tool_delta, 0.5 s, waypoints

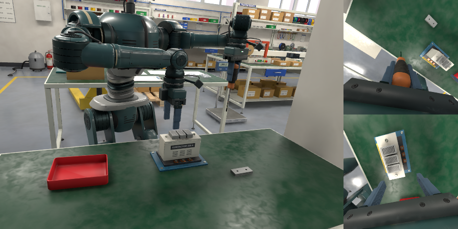R 22 299 741, 1 100 -1, 35 -1 -94, 80. L 263 172 945, 0 100 0, -72 0 -70, 29. Base. Camera 470, 3 35 94, 100 -8 0

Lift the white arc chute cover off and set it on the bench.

R532487503500501500500 L500494499501500500472 B500500500
